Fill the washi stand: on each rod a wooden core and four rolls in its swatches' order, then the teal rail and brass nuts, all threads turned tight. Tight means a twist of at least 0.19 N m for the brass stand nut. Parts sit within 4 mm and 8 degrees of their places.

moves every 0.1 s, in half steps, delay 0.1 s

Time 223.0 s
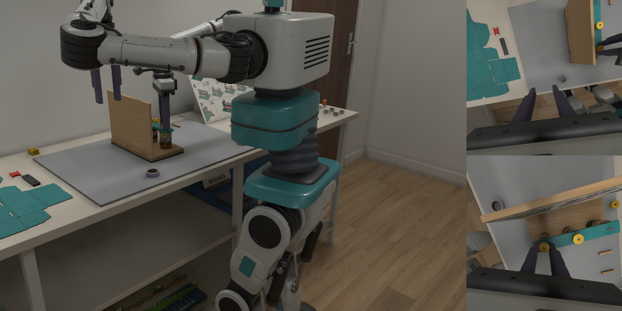C522 R441615588500600500472500596026e499532632 L412577530500600500573500568044e424529459

R499500498500606500500
R500500500500606500500
R500500500500606500500e501484497
R500500500500606500500
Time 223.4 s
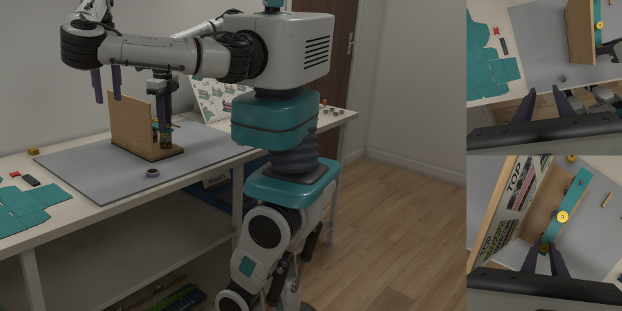C522 R441615588500600500549500587026e499531632 L412577530500600500573500568044e424529459

R500500500500606500500
R500500500500606500500
R501498502500602500500
R501500502500584500500
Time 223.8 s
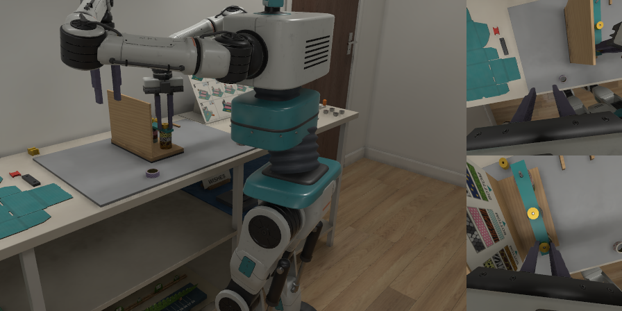C522 R441615588500600500599500515025e499527631 L411577530500600500573500568044e424529459

R501500502500560500500
R501500502500532500500
hold
hold
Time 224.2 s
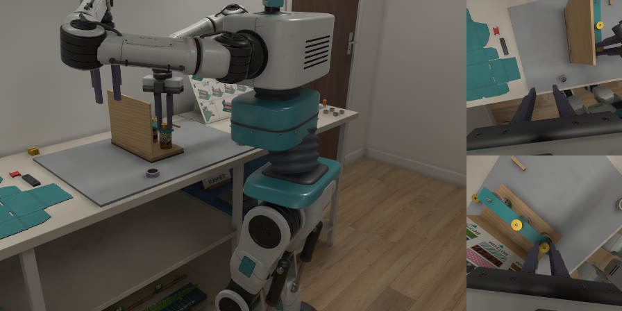C522 R441615588500600500598500479025e499526631 L412577530500600500573500568044e424529459

R502500499500502500520
hold
hold
hold
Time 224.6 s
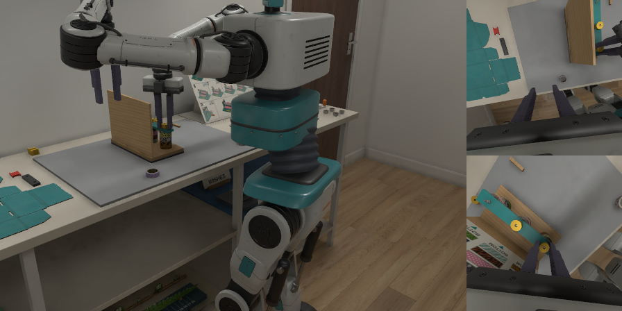C522 R441615588500600500598500478036e499526631 L412577530500600500573500568044e424529459

hold
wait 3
R500488500
R501472502
R505450504
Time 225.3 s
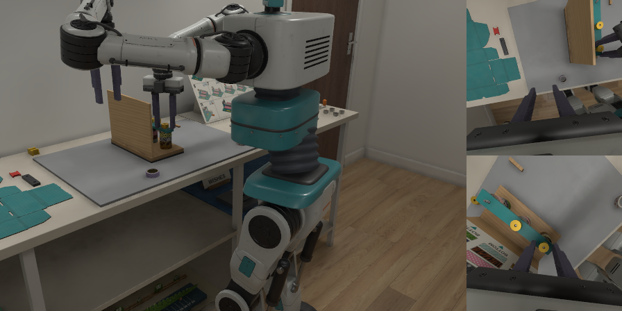C522 R441614588500600500597500478044e499526631 L412577530500600500573500568044e424529459

R510432508
R519418516
R528414527
R537416533
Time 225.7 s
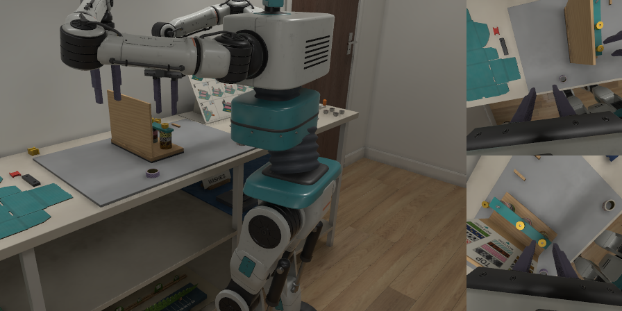C522 R443600590499600500597501478044e503518634 L412577530500600500573500568044e424529459

R544422536
R545434537
R542446537501500497506
R531462527
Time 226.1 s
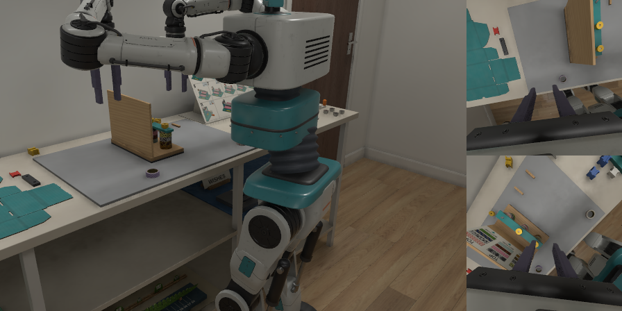C522 R452583598499600500597501478044e514510641 L412577530500600500573500568044e424529459

R517478515
R507490507
hold
hold
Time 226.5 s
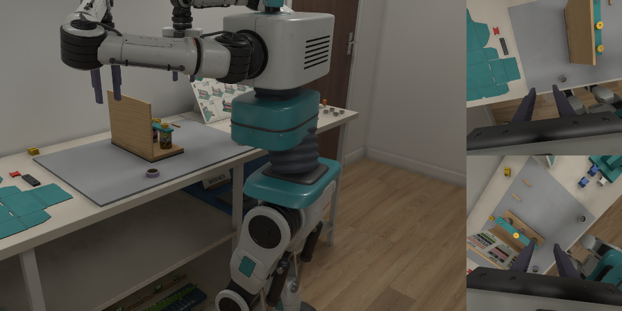C522 R457577602500600500598500478050e520508644 L412577530500600500573500568044e424529459

R500502500
hold
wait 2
B500500503
B500500512
